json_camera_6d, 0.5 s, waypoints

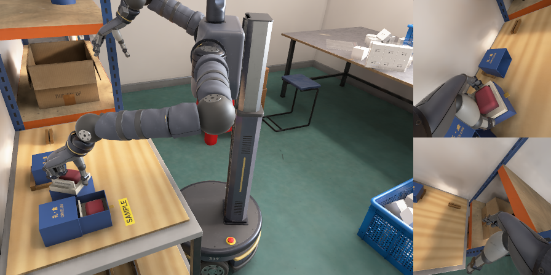R -363 -321 1147, -4 84 54, -100 -4 -1, 96, tips 15 -12 123, 21 106 124, 4 106 125, -13 107 122, -28 104 102. L -397 121 871, -5 85 52, 98 14 -12, 76, tips 15 -2 125, 24 -92 126, 6 -92 125, -10 -42 56, -22 -42 51. Base. Camera 676, 4 -84 -54
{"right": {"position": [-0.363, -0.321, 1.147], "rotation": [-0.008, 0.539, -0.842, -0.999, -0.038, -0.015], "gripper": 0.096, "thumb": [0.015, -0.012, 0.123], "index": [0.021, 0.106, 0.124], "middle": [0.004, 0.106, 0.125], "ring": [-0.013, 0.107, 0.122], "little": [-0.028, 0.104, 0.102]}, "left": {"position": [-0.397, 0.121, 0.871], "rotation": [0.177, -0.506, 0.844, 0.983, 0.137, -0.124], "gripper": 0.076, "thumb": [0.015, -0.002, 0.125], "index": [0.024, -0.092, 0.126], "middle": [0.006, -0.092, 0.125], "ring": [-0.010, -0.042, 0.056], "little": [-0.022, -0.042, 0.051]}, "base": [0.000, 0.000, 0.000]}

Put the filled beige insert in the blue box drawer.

{"right": {"position": [-0.363, -0.321, 1.148], "rotation": [-0.008, 0.539, -0.842, -0.999, -0.038, -0.015], "gripper": 0.096, "thumb": [0.015, -0.012, 0.123], "index": [0.021, 0.106, 0.124], "middle": [0.004, 0.106, 0.125], "ring": [-0.013, 0.107, 0.122], "little": [-0.028, 0.104, 0.102]}, "left": {"position": [-0.397, 0.124, 0.874], "rotation": [0.177, -0.505, 0.845, 0.983, 0.136, -0.124], "gripper": 0.061, "thumb": [0.015, -0.014, 0.126], "index": [0.023, -0.086, 0.126], "middle": [0.006, -0.087, 0.125], "ring": [-0.010, -0.041, 0.057], "little": [-0.022, -0.042, 0.051]}, "base": [0.000, 0.000, 0.001]}
